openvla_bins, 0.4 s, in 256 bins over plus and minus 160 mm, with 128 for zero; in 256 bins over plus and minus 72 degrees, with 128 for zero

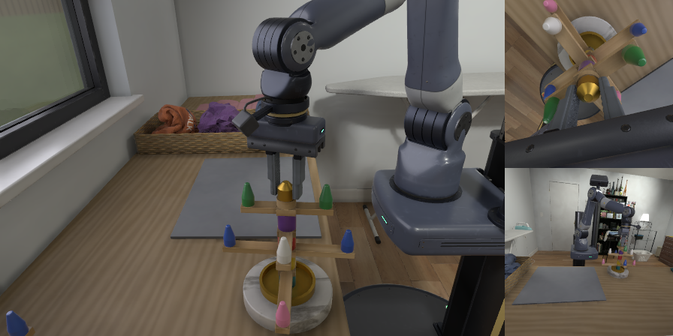R 56 34 566, 5 90 44, -89 -16 43, 28. Camera 524, -5 -90 -44

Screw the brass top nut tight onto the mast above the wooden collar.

128 128 128 129 138 133 37
